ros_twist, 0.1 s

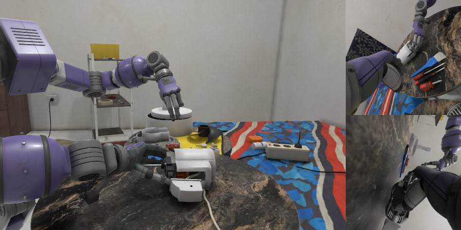R 583 340 89, 64 67 -37, -71 70 5, 75, tips 22 4 124, 22 95 126, 5 94 125, -13 94 122. L 447 538 178, 28 11 -95, -75 65 -14, 31, tips 15 -24 125, 24 -70 126, 6 -69 125, -10 -40 66. Camera 960 -124 375, -60 77 -23, 79 62 2

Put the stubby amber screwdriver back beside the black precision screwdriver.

right_twist: {linear: {x: 0.000, y: 0.000, z: 0.000}, angular: {x: 0.00, y: 0.00, z: 0.00}}
right_gripper: {position: 0.061}
right_thumb: {thumb_x: 0.000, thumb_y: 0.000, thumb_z: 0.000}
right_index: {index_x: 0.000, index_y: 0.000, index_z: 0.000}
right_middle: {middle_x: 0.000, middle_y: 0.000, middle_z: 0.000}
right_ring: {ring_x: 0.000, ring_y: 0.000, ring_z: 0.000}
left_twist: {linear: {x: -0.009, y: -0.004, z: 0.057}, angular: {x: 0.19, y: -0.08, z: 0.18}}
left_gripper: {position: 0.031}
left_thumb: {thumb_x: 0.000, thumb_y: 0.000, thumb_z: 0.000}
left_index: {index_x: 0.000, index_y: 0.000, index_z: 0.000}
left_middle: {middle_x: 0.000, middle_y: 0.000, middle_z: 0.000}
left_ring: {ring_x: 0.000, ring_y: 0.000, ring_z: 0.000}
